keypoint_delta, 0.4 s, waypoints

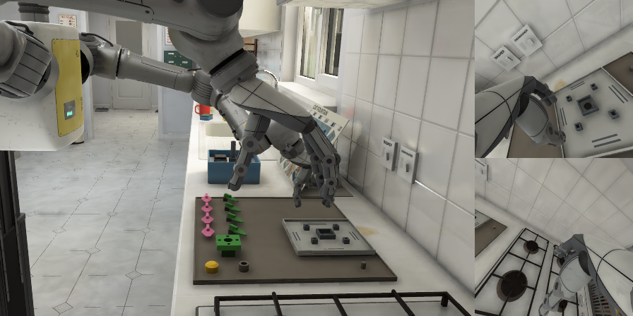R 64 178 551, 0 100 0, 100 0 -9, 104, tips 9 -10 133, 25 112 135, 6 113 135, -11 113 131. L 215 392 1056, -1 100 1, -96 0 -27, 64, tips 12 -11 134, 25 -91 135, 7 -91 135, -11 -43 71. Base. Camera 479, 1 25 97, 100 -3 0

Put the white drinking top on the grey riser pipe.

R501500499498499500498501503m500500500 L523526439496501513510499483t500500500i500500500m500500500r500500500 B500500500
